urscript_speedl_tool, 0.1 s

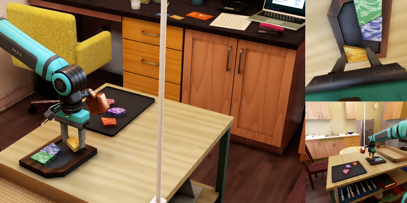R -246 864 1352, 0 100 0, -86 0 52, 58. Camera 1741, 1 46 89, 100 -2 0

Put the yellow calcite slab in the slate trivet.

speedl(in_tool([0.000, 0.000, 0.022, 0.00, 0.00, 0.00]), a=5)
rq_move(127)
